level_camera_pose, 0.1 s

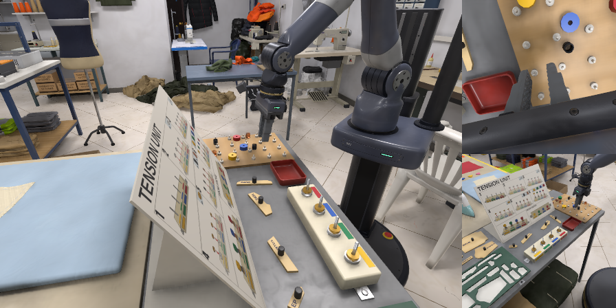R 93 338 697, -12 99 -3, -22 1 98, 23. Base. Camera 419, -1 50 87, 100 2 0
R523585424488599497478501598023 B500500500

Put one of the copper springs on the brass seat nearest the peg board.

R520587437492600499478500598023
